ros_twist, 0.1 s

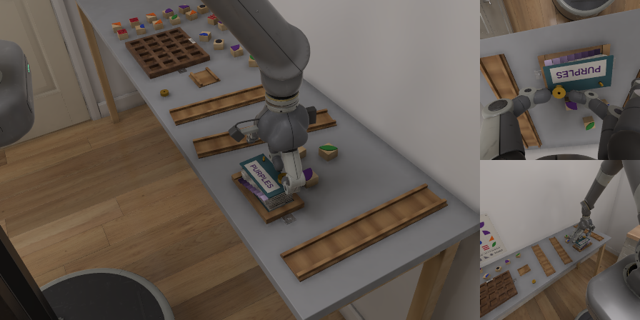R 587 -216 72, 0 0 -100, 9 100 0, 30, tips 0 -28 158, 30 125 156, 0 25 160, -30 125 156. Camera 297 -844 723, 23 72 -66, 93 -36 -7

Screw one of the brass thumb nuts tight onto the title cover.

twist: {linear: {x: -0.004, y: -0.002, z: 0.001}, angular: {x: -0.01, y: 0.00, z: 2.20}}
gripper: {position: 0.030}
thumb: {thumb_x: 0.000, thumb_y: 0.000, thumb_z: 0.000}
index: {index_x: 0.000, index_y: 0.000, index_z: 0.000}
middle: {middle_x: 0.000, middle_y: 0.000, middle_z: 0.000}
ring: {ring_x: 0.000, ring_y: 0.000, ring_z: 0.000}
